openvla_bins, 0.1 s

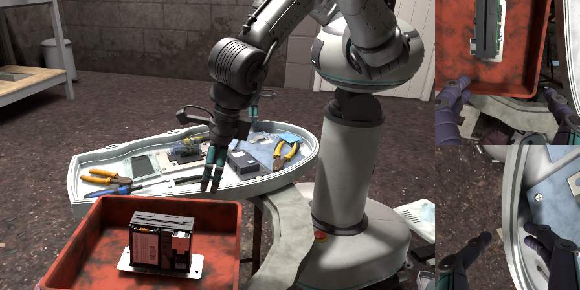R 104 -71 1087, 0 90 44, 0 44 -90, 31, tips 0 -21 96, 8 21 97, -8 21 97. L -9 42 555, -21 86 46, 8 -45 89, 70, tips 0 41 96, 8 -40 97, -8 -40 97. Camera 940, 0 -90 -44

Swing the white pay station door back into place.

128 128 128 128 128 128 64 128 130 128 128 127 128 128 126 128 134 120 130 128 128 128 214 128 128 128 128 128 128 128 128 128
